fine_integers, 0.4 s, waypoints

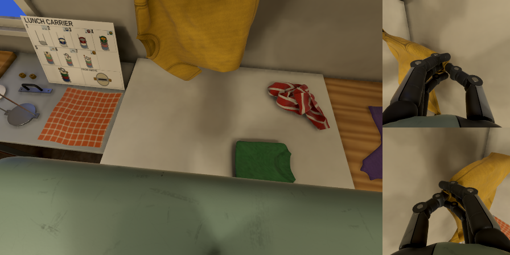R 627 -94 1314, 81 2 -58, -58 1 -81, 0, tips 0 -3 145, 23 -5 143, 0 13 150, -23 -3 143. L 628 190 1331, 81 0 -58, 58 0 81, 1, tips 0 6 143, 23 -1 143, 0 -13 148, -23 -1 144. Base. Head 6 64. Camera 116 7 1496, 43 4 -90, 10 -100 0
62721,-9400,131389,-16384,16424,-8221,0,0,-327,14451,2303,-471,14289,0,1274,15045,-2303,-332,14333,62777,19003,133095,16507,16496,8514,95,0,572,14294,2303,-119,14326,0,-1293,14805,-2303,-79,14378,0,0,0,980,11217

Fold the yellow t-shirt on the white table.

62724,-9394,131398,-16380,16423,-8221,0,0,1032,13736,2303,-502,14271,0,-654,14270,-2303,-386,14304,62770,19008,133110,16503,16494,8518,0,0,-355,13797,2303,-92,14312,0,94,14284,-2303,-66,14381,5,-15,-2,976,11213
